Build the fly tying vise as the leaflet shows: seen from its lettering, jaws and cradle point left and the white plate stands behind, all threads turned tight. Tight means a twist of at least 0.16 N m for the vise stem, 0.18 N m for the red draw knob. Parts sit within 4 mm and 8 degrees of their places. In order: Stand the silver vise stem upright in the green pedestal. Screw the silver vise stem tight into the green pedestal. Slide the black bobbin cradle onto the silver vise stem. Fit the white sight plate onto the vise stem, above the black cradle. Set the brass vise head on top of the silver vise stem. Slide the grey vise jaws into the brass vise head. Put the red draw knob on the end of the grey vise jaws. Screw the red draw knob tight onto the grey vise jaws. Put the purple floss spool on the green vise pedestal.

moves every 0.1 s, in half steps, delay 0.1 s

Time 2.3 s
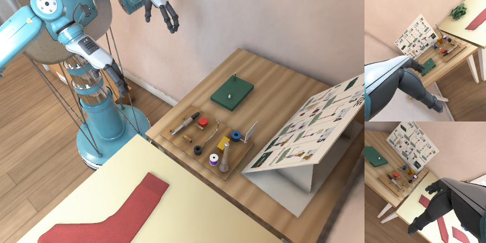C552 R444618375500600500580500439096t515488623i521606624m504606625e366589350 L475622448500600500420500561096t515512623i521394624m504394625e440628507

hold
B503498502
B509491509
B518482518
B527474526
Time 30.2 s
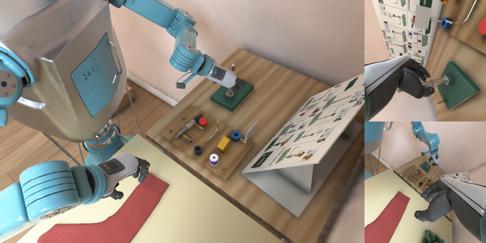C552 R464632305500600500565500576040t515519624i524574626m506575625e387611272 L535655407534577553416501554027t515474625i523432626m506432626e492633464

L510478511440456530500e491510508
L508482511441448524500
L506484511446444515500
L503490508457440507500
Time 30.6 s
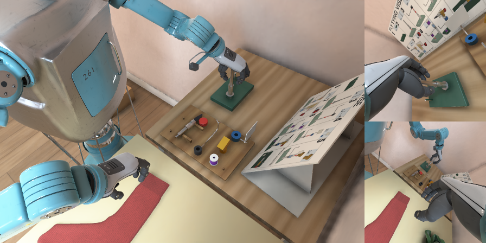C552 R464632305500600500565500576040t515519624i524574626m506575625e387611272 L535651408505598521403500523027t515474625i523432626m506432626e490635466

L501494506470438501500
L500496500482446499500e508492489
L500496498489460498500e551436530
L501498504498476498500e553428540
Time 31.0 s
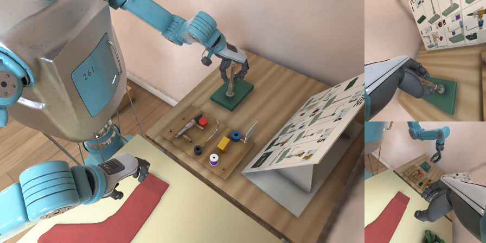C552 R464632305500600500565500576040t515519624i524574626m506575625e387611272 L535650407500600500402500483027t515474625i523432626m506432626e488638462

L501502508500488500500
hold
hold
hold
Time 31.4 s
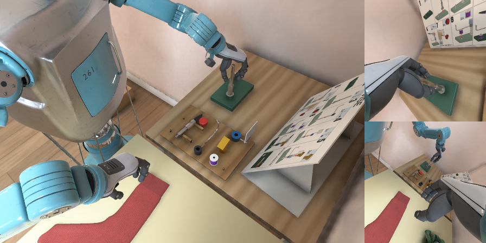C552 R464632305500600500565500576040t515519624i524574626m506575625e387611272 L535650408500600500403500475027t515474625i523432626m506432626e494629468

Le509486507
Le521462519
L500498500e528444526
Le530436526
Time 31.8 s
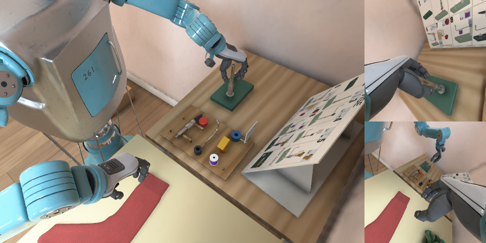C552 R464632305500600500565500576040t515519624i524574626m506575625e387611272 L535650408500600500403500475027t515474625i523432626m506432626e496626469

L500500500e528432522
Le525432518
Le522430513
Le520430509
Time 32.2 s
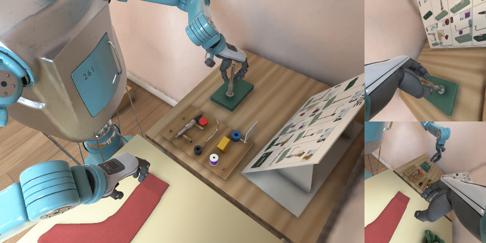C552 R464632305500600500565500576040t515519624i524574626m506575625e387611272 L535650408500600500403500475027t515474625i523432626m506432626e502612474

Le517428505
Le514428500
Le512428496
Le509428491
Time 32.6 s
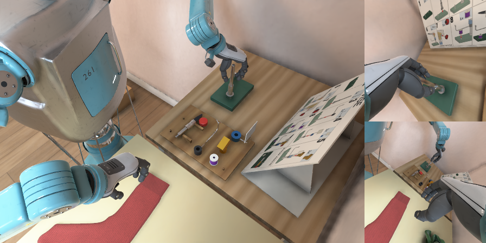C552 R464632305500600500565500576040t515519624i524574626m506575625e387611272 L535650408500600500403500475027t515474625i523432626m506432626e506597475

Le505432491
hold
Le501482494
hold
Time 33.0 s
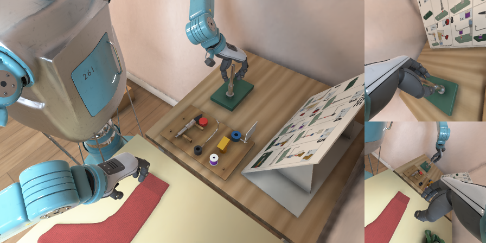C552 R464631305500600500565500576040t515519624i524574626m506575625e387611272 L535650408500600500403500475027t515474625i523432626m506432626e507585473

hold
hold
L500500502t500497500i500504500m500502500
Lt500494500i500507500m500505500
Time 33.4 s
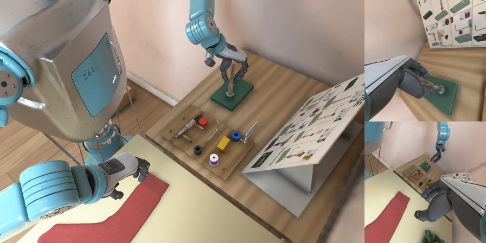C552 R464632305500600500565500576040t515519624i524574626m506575625e387611272 L535650408500600500403500475027t515474625i523432626m506432626e507584473

Lm500505500
Lt500495500i500507500m500505500
Lt500495500i500507500m500505500
Lt500495500i500507500m500505500
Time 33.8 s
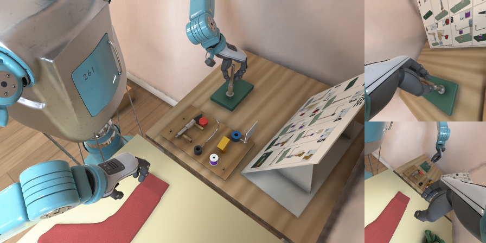C552 R464632305500600500565500576040t515519624i524574626m506575625e387611272 L536650408500600500403500475014t515468625i523440626m506438626e507584473

Lt500497500i500508499m500506500
Lt500500499i500507499m500506499
Li500503499m500506499
Lm500505499
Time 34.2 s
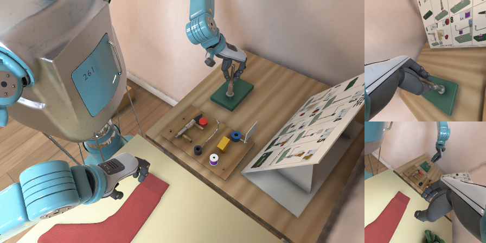C552 R464632305500600500565500576040t515519624i524574626m506575625e387611272 L536650408500600500403500475006t515467625i524447626m506445625e507584473

Lt500498499i500502499m501500500
Lt500492498i499505499m500501499
Lt501488497i498507498m500503498
L498498500500510500500t501488497
L498498502500524500500
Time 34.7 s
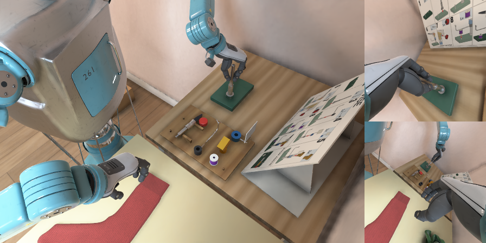C552 R464632305500600500565500576040t515519624i524574626m506575625e387611272 L535650408500600500403500476004t515466624i524448626m506446625e507584473

L500498502500554500500
L500498502500586500500t501489497i498508497m499505498e476490577
L500498502500606500500t500487496i498509496
L500498502500610500500t499486495i498510496m500505497
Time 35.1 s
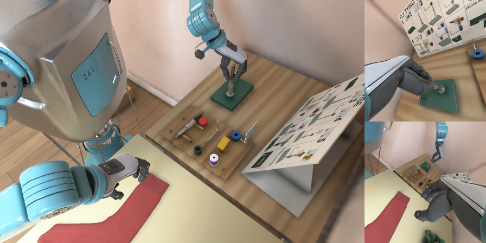C552 R464632305500600500565500576040t515519624i524574626m506575625e387611272 L535650408500600500402500521003t517464624i524447626m506447625e505583482

L500498502500600500500e475482549
L500498502498584500500
L500498502498574500500t498488496
L500498502498570500500
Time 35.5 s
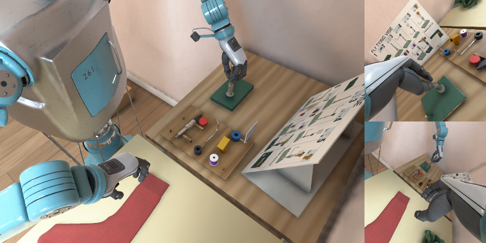C552 R464632305500600500565500576040t515519624i524574626m506575625e387611272 L535650408500600501432499574002t517463624i525447626m507446625e500580493

L500498502500570500500e502498498
L500498502500568500500
L502498500500572500500
L500498500500582500500e517532467
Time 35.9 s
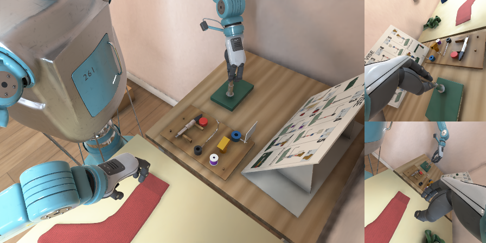C552 R464632305500600500565500576040t515519624i524574626m506575625e387611272 L535650408500600501476499597002t517463624i525447626m507446625e500581492

L500498500498592500500
L500498502498600500500
L500498502500608500500e530524410
L500498500500610500500
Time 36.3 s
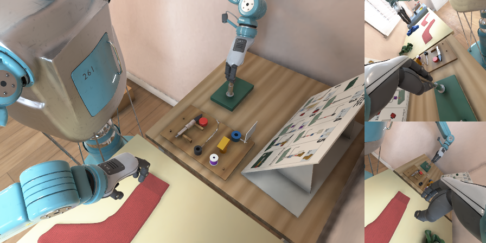C552 R464632305500600500565500576040t515519624i524574626m506575625e387611272 L535650408500600500547500588002t517463624i525447626m507445625e504588483

L500498500500610500500
L500498502500612500500e511500379
L500498502502604500500t497491497
L500496502502566500500t497494498i497508497m499505498
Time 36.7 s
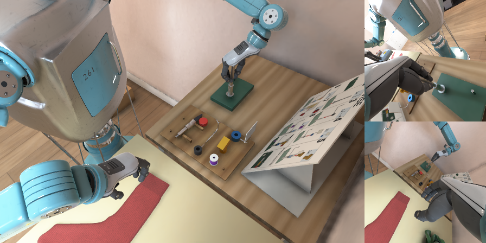C552 R464632305500600500565500576040t515519624i524574626m506575625e387611272 L535650408500600499593500536002t517463624i525448626m507446625e509591459

hold
Lt498493498
Lt499492497
Lt499490497m500506497
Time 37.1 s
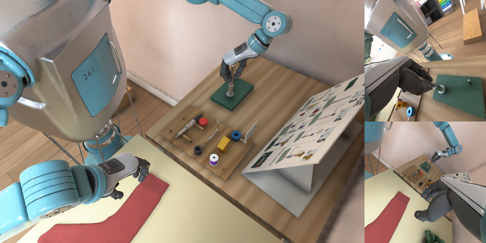C552 R464632305500600500565500576040t515519624i524574626m506575625e387611272 L535650408500600500600500508002t515464624i524449626m506446625e508591450

L500498500500490498500t499495499i499504499m500503499
L500498500500474500500t500501500i500501500m500501500
L502498502500446500500i500499500m500499500
L502500502500412500500t500502500i500497500m500498500e495494596
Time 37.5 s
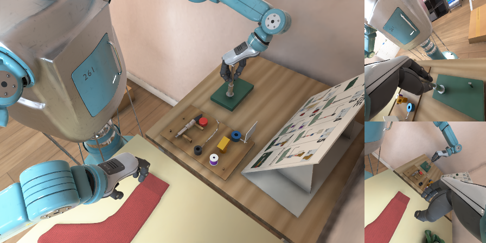C552 R464632305500600500565500576040t515519624i524574626m506575625e387611272 L535650408500600500598500521004t515465624i525448626m506445626e509591453

L500500502500388498500t500502499m500498499
L500500500500378500500t500503500i500497500m500498499e478486629
L500500498498380500500t500505500i500489500m500495499
L500500498498384500500t500503501i500487500m500495500e467474598
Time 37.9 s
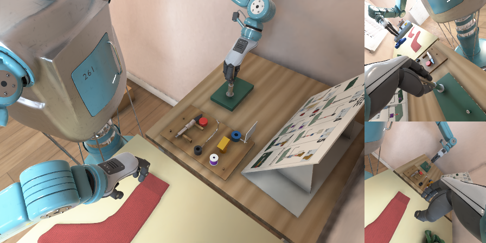C552 R464632305500600500565500576040t515519624i524574626m506575625e387611272 L536650408501600502554498584010t515467624i525445626m506441625e507589475

L500498500496396501500t500501500i500489498
L498498500496416501500i499498499m500499500e479458544
L498500498498432500500i499502500
L500500498500436500500i499504501
